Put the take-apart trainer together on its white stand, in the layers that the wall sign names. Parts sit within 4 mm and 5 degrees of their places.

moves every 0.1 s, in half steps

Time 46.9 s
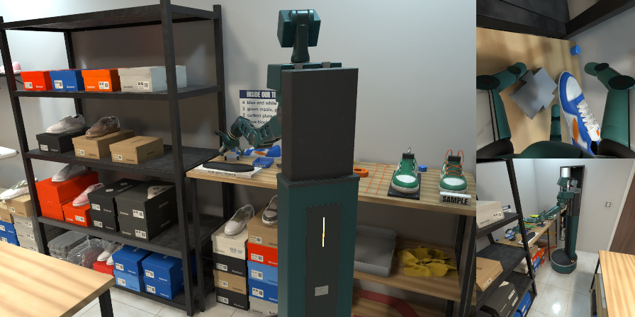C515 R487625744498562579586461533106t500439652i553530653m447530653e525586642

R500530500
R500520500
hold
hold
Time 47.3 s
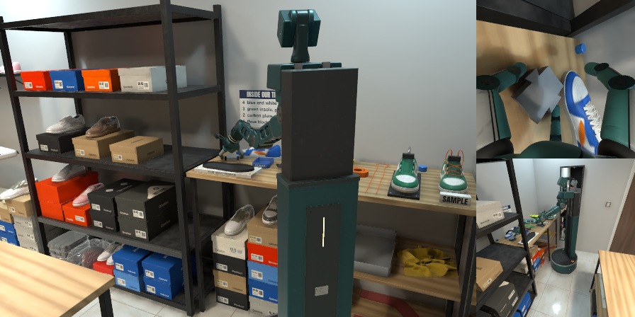C515 R487628744498562579586461533106t500439652i553530653m447530653e525587642

hold
Rt500508500i496498499m504498499
Rt500513500i491495500m509495500
Ri490494500m510494500
Rt500498500i498499500m502499500
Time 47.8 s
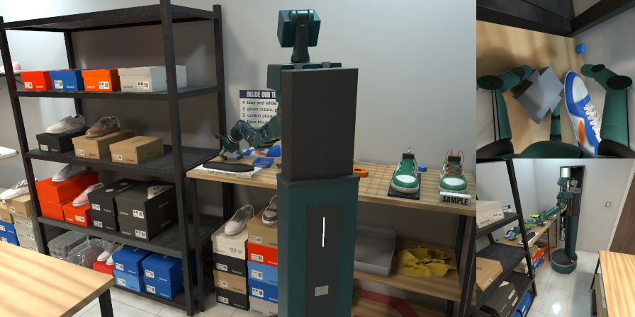C515 R487628744498562579586461533090t500448653i546526653m452528653e525587642

Rt500501500i496498500m506496500
Rt500506499i492495499m511494499
Rt500509499i491495499
Rt500514498i489494498m514492498
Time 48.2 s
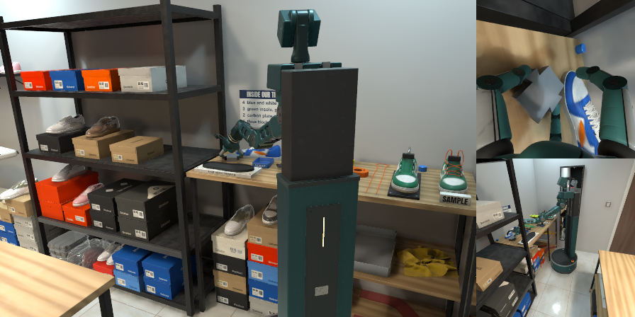C515 R487628744498562579586461533084t500447652i538522652m454526653e525587642

R500498500t500515499i491495499m515491498
R500494500m515490498
R500480496499500502500t500513499m516490498
R498462489497500503500t500512499i501500500m515491498
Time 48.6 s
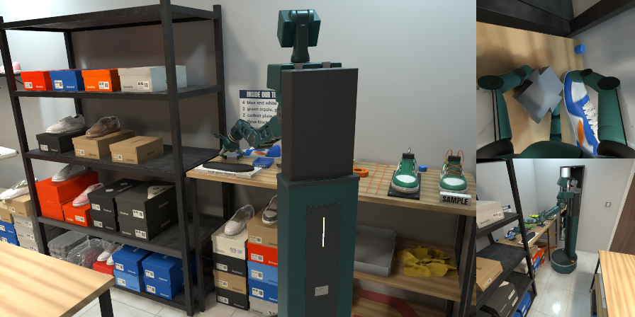C515 R487626744497562579586461533076t500448653i530517651m454527653e525587642

R494458466489498511500t500510499i503502500m513492498
R488462431481492523500t500509499i504503501m511493499
R490468408479492528500i504502501m510493499
R495470400483498528500t500510499i501500500m512492499
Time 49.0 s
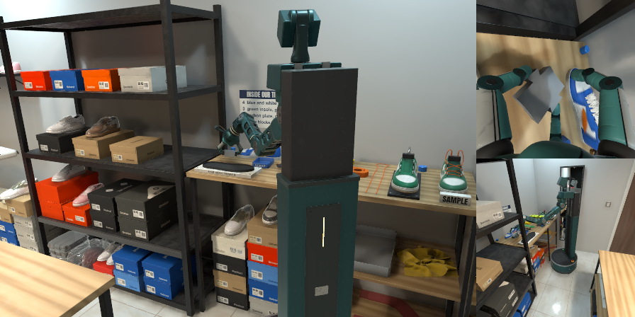C515 R485618731485569571589478540080t500448652i534519652m454527653e528596637

R495474395491508518500t500512499i497498499m515490498
R488480392497522503500t500513499i496498499m516490498
R482488397502536488500m516489497
R480496411507548477500m515490498
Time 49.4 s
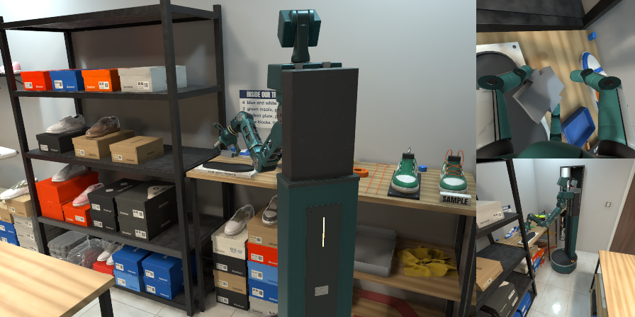C515 R483614708493570571595482527077t500448653i531518651m454527653e525610624

R482504425509552471500t500511499i501501500m514490498
R484512436509548471500t500510499i503502501m512491499
R488518453509538478500t500509499m511492499
R494522472506522485500i503502500m511492499
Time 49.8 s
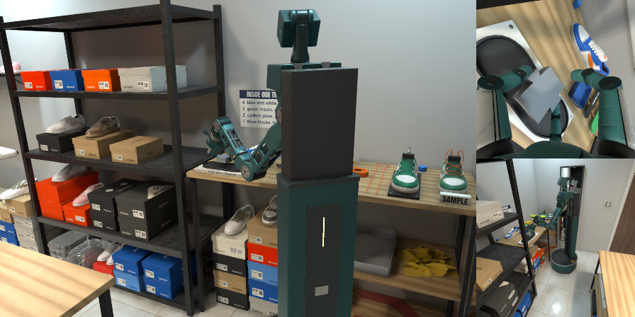C515 R480616694531564571593463493079t500448653i533519652m454527653e513613612

R497518486503510493500t500510499i500500499m513491499
Rt500511499i498499499m514490498
R500502500t500513499i497498500m515489498
Ri497498500m516489498
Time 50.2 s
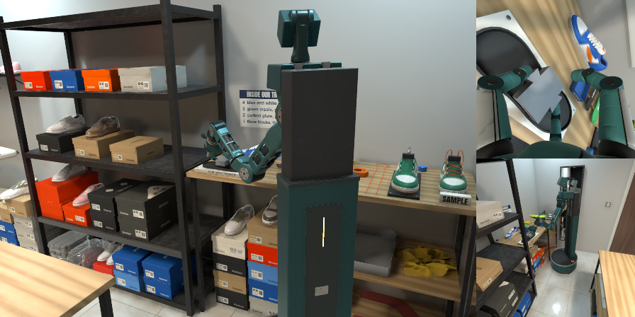C515 R480618692536561570591460488079t500448653i533519651m454527653e512614610

Rm516489498
R500502500t500511499i501500500m514490498
R499506502499498502500t500510498i502501500m513490498
R499508502t500509499i503502501m512491499
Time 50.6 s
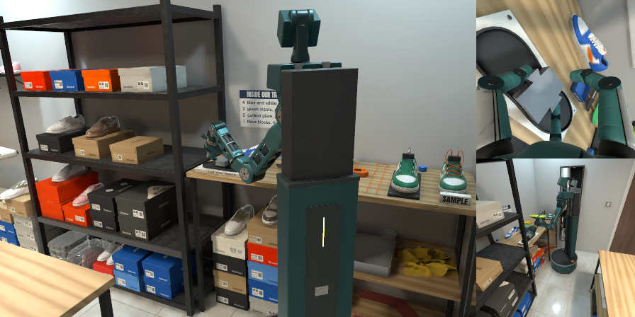C515 R480619693535562570591461489078t500448653i531518651m454527653e512614610

R501506503499498502500i503502501m511491499
R500504500i501501500m512491498
R500504500t500511499i499499499m513490498
R500506500t500512499i497498499m515489498
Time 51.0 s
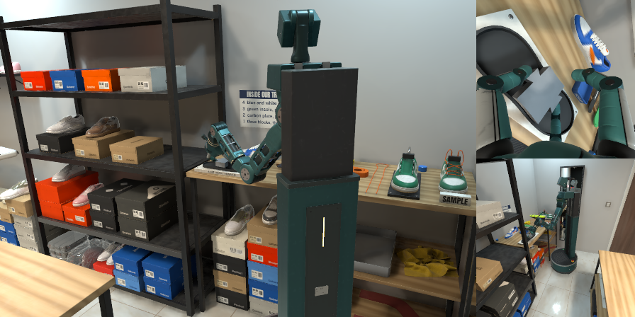C515 R480620693534562570592462490079t500448652i533519651m454527652e513615610

R500508500m515489498
R500510500m515489498
R500510500m514489498
R500508500t500511499i501501500m513490498
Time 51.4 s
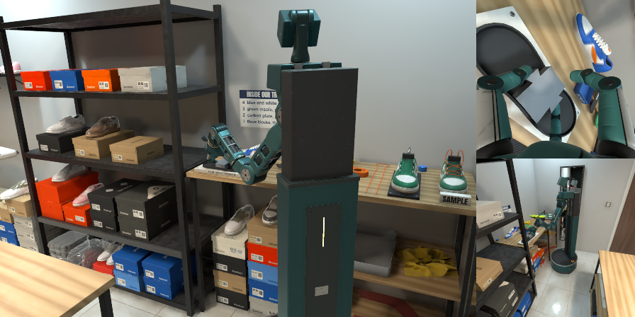C515 R480622693534562571592462490077t500448652i531518651m454527652e513616609

Rt500510499i502501501m512490499
Ri503502501m511491499
Rt500509499m511491499
R500500500t500510499i501500500m512490499
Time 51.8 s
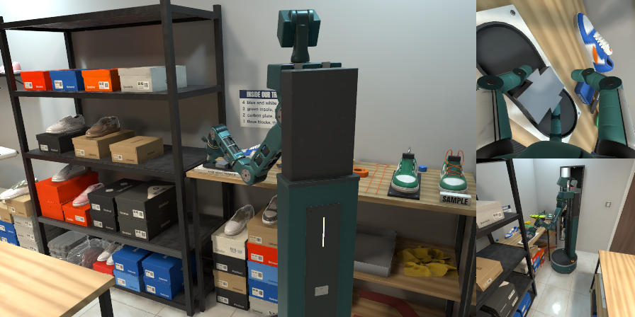C515 R480623693534562570592461490079t500448652i533519652m454527652e513616609

Rt500505500m506495500
Rt500501500i499499500m500500501
Rt500499500i501500500m499500500
Rt500499500m499501500
Rt500498500i502501500m499501500
Rt500497500i503502500m498501500
Rt500491500i512507501m493504500
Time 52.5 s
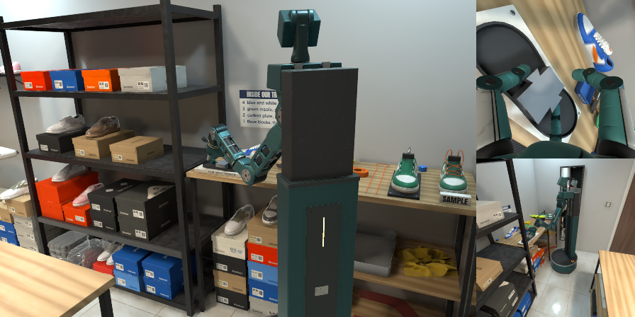C515 R480623693534562570592462490085t500445653i535520652m451528653e513616609

Rt500494500i516509501
Rt500498500m497502500
Rt500502500m501499500
R500494500m503498500
